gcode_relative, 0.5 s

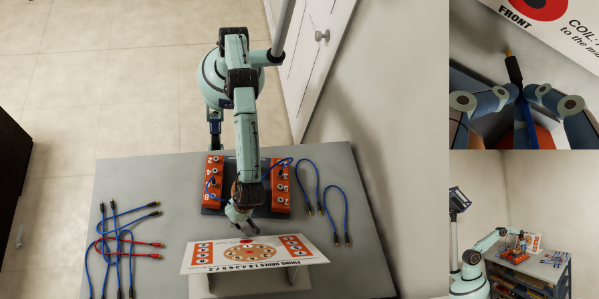R 657 -67 53, 1 -19 -98, 2 -98 19, 5, tips 0 -15 146, 8 3 148, -8 2 148. Base. Camera 1010 -122 1213, -49 4 -87, 8 100 0

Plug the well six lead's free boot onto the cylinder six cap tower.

G91 G1 X9.8 Y11.9 Z24.2 A0.0 B0.0 C0.0 S0.0
